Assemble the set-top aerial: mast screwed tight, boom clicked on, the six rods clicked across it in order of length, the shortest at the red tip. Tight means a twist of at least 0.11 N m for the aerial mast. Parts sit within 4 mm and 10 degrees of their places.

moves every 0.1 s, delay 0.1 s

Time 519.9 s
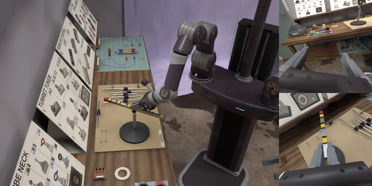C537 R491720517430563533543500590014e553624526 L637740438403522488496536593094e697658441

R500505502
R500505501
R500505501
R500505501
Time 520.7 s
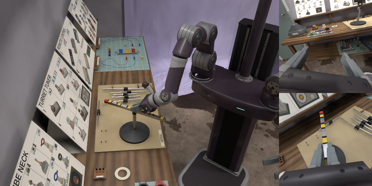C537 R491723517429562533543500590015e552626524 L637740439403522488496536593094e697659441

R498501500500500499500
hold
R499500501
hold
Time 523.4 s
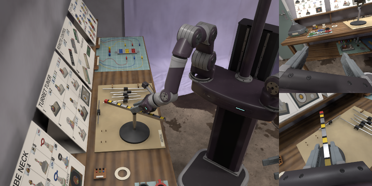C537 R491723517430563534543500590030e552626524 L637740438403522488496536593094e697658441

R505485507500501498500
R507481516501502497500
R507486528501501491500
R506495538500498484497
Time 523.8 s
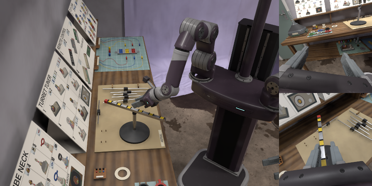C537 R493716522433566535544497590030e555621528 L637740438403522488496536593094e697658441

R505504547498494478500
R506509552496492474500
R506511552493491478500
R505511552490492484500
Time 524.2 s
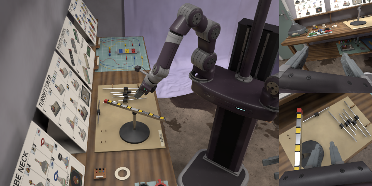C537 R495718542455586526531488594027e553611544 L637740439403522488496536593094e697659441

R503512554488494490500
R501514557487494496500
R499515557489494501500
R498515555491495506500
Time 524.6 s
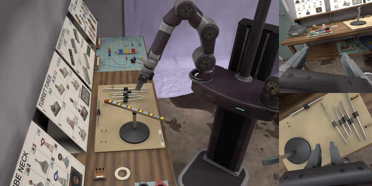C537 R496724567464593504520503598027e550609562 L637740439403522488496536593094e697659441

R496516554494494511500
R493518554497493516500e508532532
R489520552502492519500
R485521552508491520500
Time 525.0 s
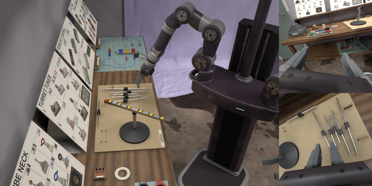C537 R493732591447585492507514599027e553621577 L637740439403522488496536593094e697658441

R485524548510493517500e496541529 Le500500499
R484529542509497514500
R486525530506499508500
R490517517503500503500
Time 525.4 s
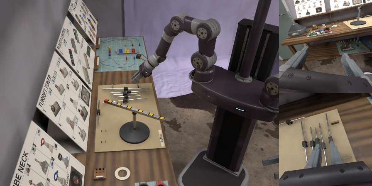C537 R487743611430571495495503600027e551639591 L637740439403522488496536593094e697658441

R495509506502501501500
hold
hold
hold
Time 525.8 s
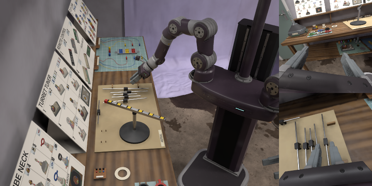C537 R485746614428570497496500600027e550645594 L637740439403522488496536593094e697658441

R499501500
hold
R498502499
R494504499
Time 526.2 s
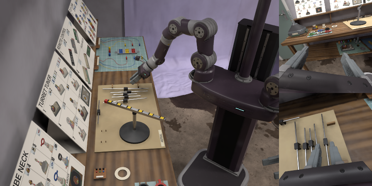C537 R485747614429570497496500600027e550645594 L637740439403522488496536593094e697658441

R488508499
R483513499
R481515500500500501500
R483515500
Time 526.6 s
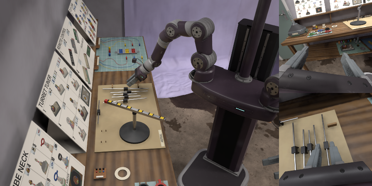C537 R479751614428570497496500600027e546649594 L637740439403522488496536593094e697658441

R488513500
R492510499
R495506500
R498503500
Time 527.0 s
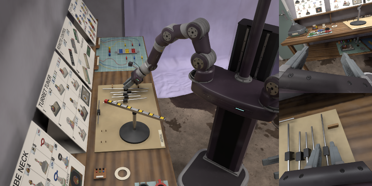C537 R473757613428569497496500600027e542656595 L637740439403522488496536593094e697658441

hold
hold
hold
R500499500500500500474
hold
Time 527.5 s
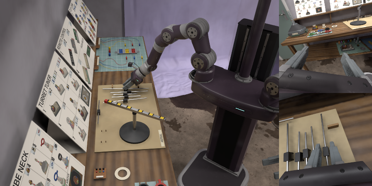C537 R473757613428569497496500600027e541657595 L637740439403522488496536593094e697658441

hold
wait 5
R501499499
hold
hold
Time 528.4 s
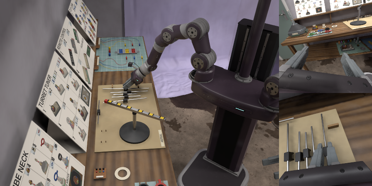C537 R473757613428569497496500600015e541656595 L637740439403522488496536593094e697658441

hold
R501494500
R502486499500499500500
R504474495500495500500
R506462490500491500500
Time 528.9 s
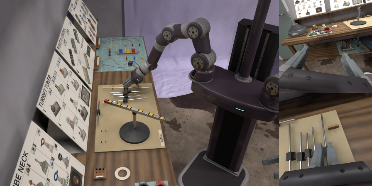C537 R474754613428569497495500600015e542654594 L637740439403522488496536593094e697658441

R509456480499486500500
R512455470499482499500
R515458461499480499500
R519464454499479500500
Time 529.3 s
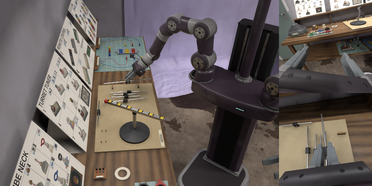C537 R478736605430570484477499597015e548638591 L637740439403522488496536593094e697658441

R521470449499480500500
R523474446499481499500
R524478443499481499500
R526481441499481500500
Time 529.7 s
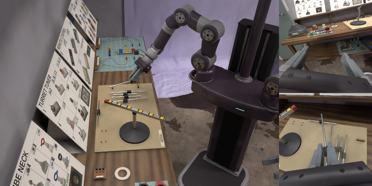C537 R487722583438570465450499587015e555624581 L637740439403522488496536593094e697658441

R527483438499481500500
R529485435499481499500
R529489437499481499500
R528491439498481500500
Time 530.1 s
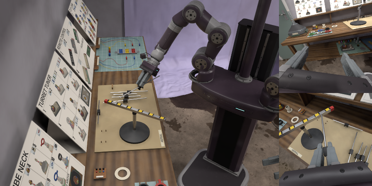C537 R499715555450571450429499570015e563616571 L637740439403522488496536593094e697658441

R527493442498482500500
R527495444499484499500
R526496444499487499500
R525497446499491500500
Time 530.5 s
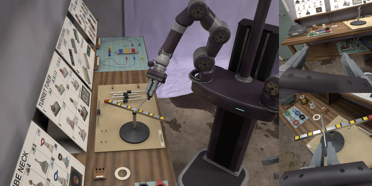C537 R511712529464571439413500550015e565611564 L637740439403522488496536593094e697658441

R524499448
R522501451499498500500
R518502462
R512502475
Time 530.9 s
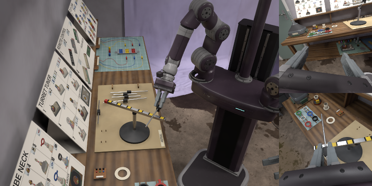C537 R522711505469571436410500543015e568609556 L637740438403522488496536593094e697658441

R506501488
hold
hold
hold
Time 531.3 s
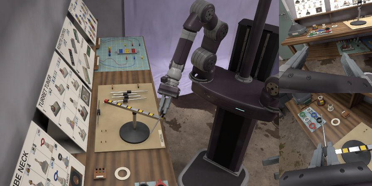C537 R525712498470570435410500543015e568610554 L637740438403522488496536593094e697658441

hold
hold
R499500501
R498500501
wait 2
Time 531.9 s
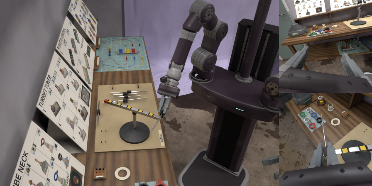C537 R525712498470570435409500542015e568610554 L637740438403522488496536593094e697658441

hold
R500501501
R500503501e495502497
R499504502e493502495
R499505502e493502497
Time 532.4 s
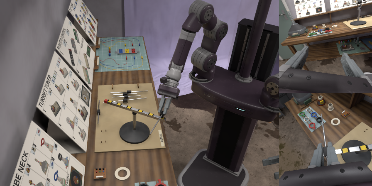C537 R525713498470570435409500542015e567610553 L637740438403522488496536593094e697658441

R500506502e494503497
R500505501e495503497
R500505501e495503497
R500505501e494503497
